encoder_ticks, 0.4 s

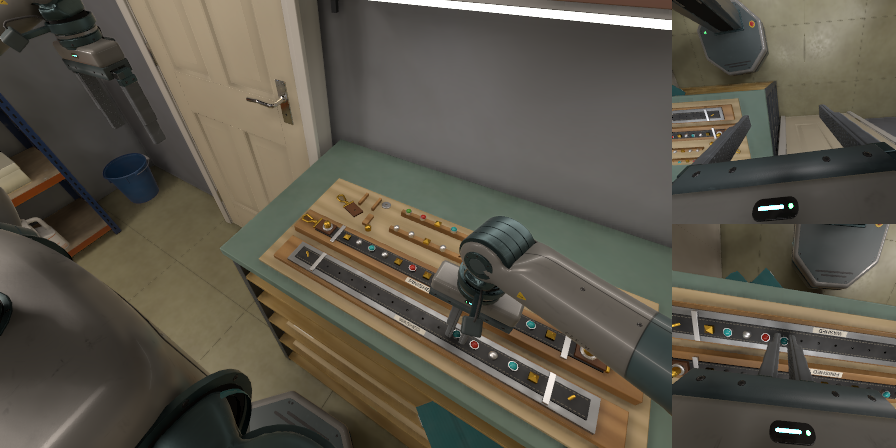R joints 74 64 -83 134 -100 89 -107, 431 -309 54, 0 0 -100, 8 100 0, 14. L joints 118 73 -84 124 -63 112 -123, 401 397 334, 0 0 -100, 0 100 0, 128. Torso joints 711. Base. Camera 118 -285 666, 54 39 -74, 51 -86 -8
2896,2780,1101,3570,910,3065,835,14,3396,2877,1092,3460,1333,3320,648,128,711,0,0,2048

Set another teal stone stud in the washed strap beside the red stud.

2887,2780,1097,3567,898,3059,833,0,3396,2876,1092,3460,1333,3320,648,128,711,0,0,2048
